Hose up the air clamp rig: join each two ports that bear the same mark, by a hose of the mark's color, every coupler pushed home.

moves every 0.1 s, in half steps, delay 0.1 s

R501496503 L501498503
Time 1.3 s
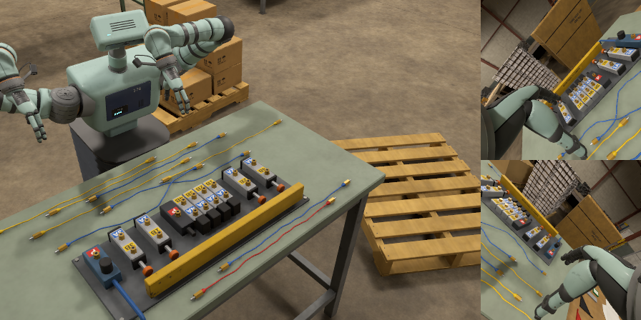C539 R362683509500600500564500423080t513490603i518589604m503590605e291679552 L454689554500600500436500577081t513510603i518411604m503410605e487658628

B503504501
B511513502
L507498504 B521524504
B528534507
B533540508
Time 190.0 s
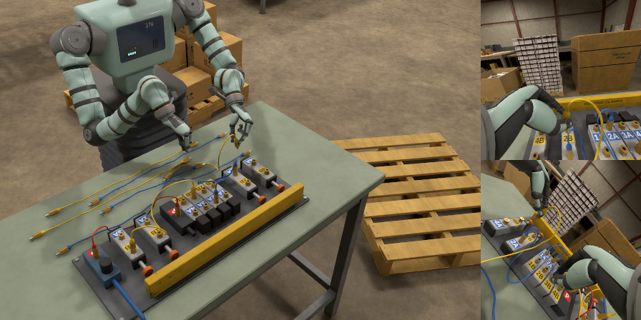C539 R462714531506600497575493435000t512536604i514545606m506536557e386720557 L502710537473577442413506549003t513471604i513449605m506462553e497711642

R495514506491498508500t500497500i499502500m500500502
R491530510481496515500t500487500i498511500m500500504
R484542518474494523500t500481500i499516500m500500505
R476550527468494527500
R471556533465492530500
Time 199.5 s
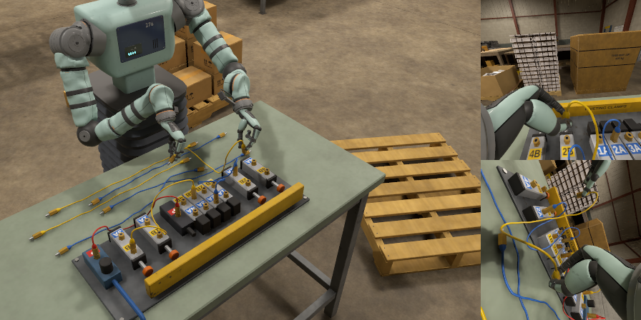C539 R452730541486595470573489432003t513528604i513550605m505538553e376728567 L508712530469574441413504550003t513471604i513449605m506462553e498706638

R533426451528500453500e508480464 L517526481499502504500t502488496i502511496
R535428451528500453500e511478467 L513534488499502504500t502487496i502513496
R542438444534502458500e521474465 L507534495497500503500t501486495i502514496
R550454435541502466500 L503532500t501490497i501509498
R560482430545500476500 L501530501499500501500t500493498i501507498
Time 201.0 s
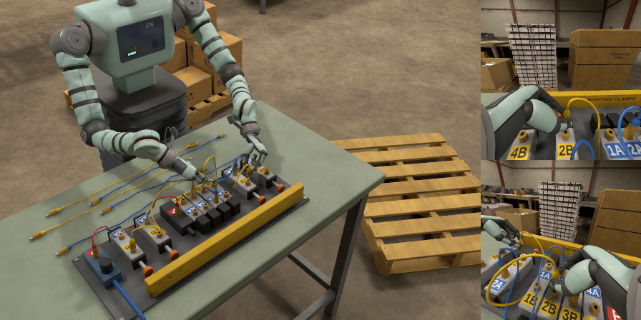C539 R476730514550577541563500423003t513529604i514550605m505538553e384721558 L513730525464571439414500551003t514471604i513449606m506462553e496708637

hold
hold
hold
R500496503 L499496504
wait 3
R500500503501500499500 L497498503492500501500
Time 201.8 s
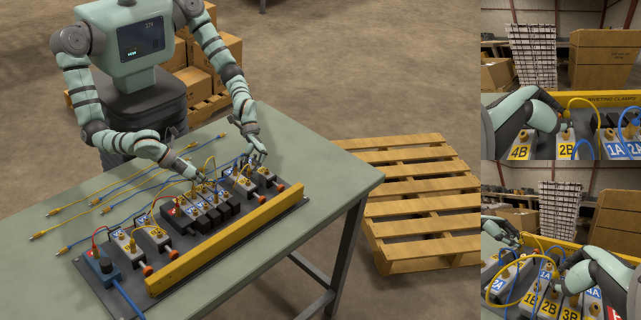C539 R476730514550577541563500423003t513529604i514550605m505538553e384721558 L513730526464571439414500551003t514471604i513449606m506462553e496708638

R500504503503500497500 L498502506482500500500
R500504503504500496500 L498502506477500499500
R500506503505500497500 L498504506480500498500
R499508501 L497508503487500499500
R499510501t503516494 L499510501
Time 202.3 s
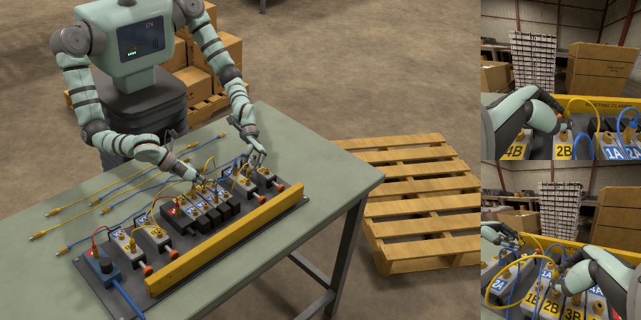C539 R476732515552574543563501423003t513529604i514550605m505538553e384721558 L512731526465561429414509550003t514471604i513449606m506462553e494712642

Re496498496 L499506501
R497500503 L497500503
Rt501515495i502484494 Lt499493498m500501501
hold
hold
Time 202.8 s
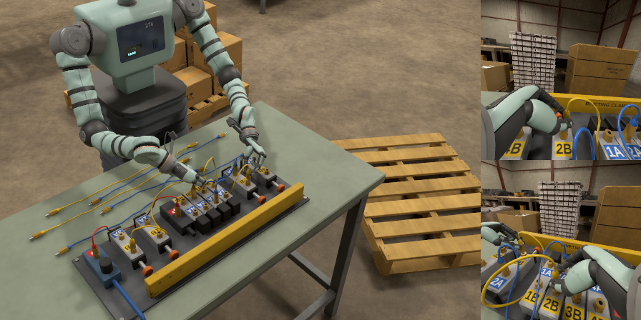C539 R476733515551574543563501423003t514529604i515550605m505538553e383721558 L512733526465560428414509550003t514471604i513449606m506462553e494713642

hold
hold
R499484501
R500472503t501514495i500486494
R500478503t501513496i500487495
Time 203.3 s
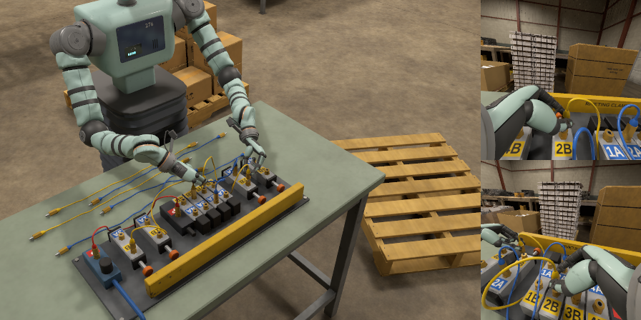C539 R476732515551574543563501423003t513528604i515549605m505538553e383721558 L512733526465560428414509550002t513471605i513449606m506463554e494713642

hold
Rt501512496i502488496
hold
hold
Rt502515495i503485494
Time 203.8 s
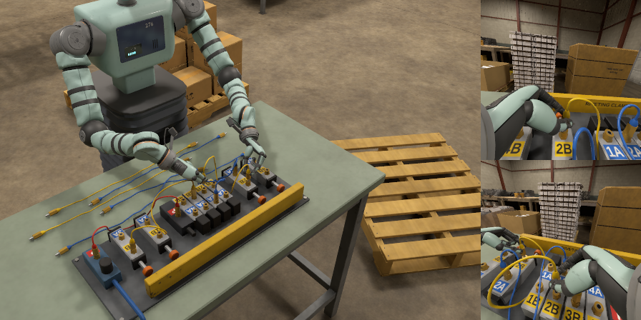C539 R476730515551574543563501423003t513528604i513550605m505538553e383720557 L512733526465560428414509550002t513471605i513449606m506463554e494713642

Rt502516494i503484493
hold
Rt502517494i502484494
hold
hold
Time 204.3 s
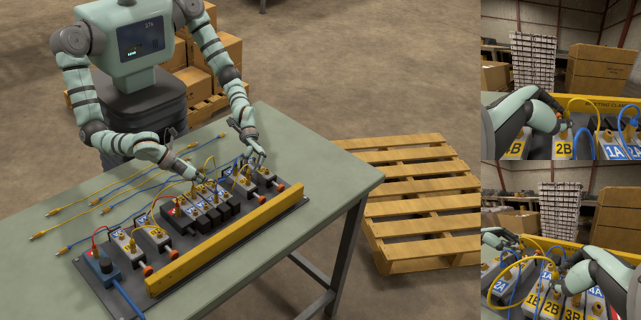C539 R476730515551574543563501423003t513528604i514549605m505538553e383720557 L512733526465560428414509550002t513471605i513449606m506463554e494713642

R497504500501500499500
R499510499
R499512499501500499500
R499512501
R499506501
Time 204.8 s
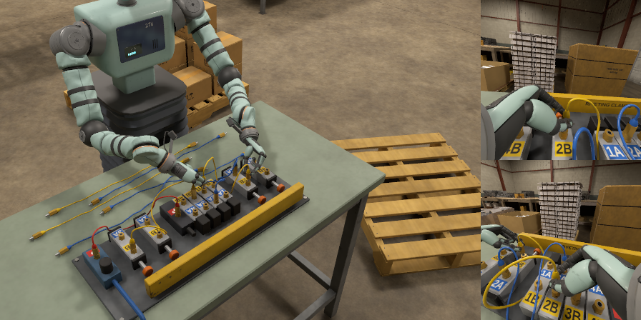C539 R476733514552573544563502423003t513528604i514549605m505538553e383721558 L512733526465560428414509550002t513471605i513449606m506463554e494713642

hold
hold
hold
R500500503497494500500t502519493i503481492 L499500499503508500500t499491497i501509497
R501504501496486499500t502522491i504478490 L500502497503514500500t499490497i502510497
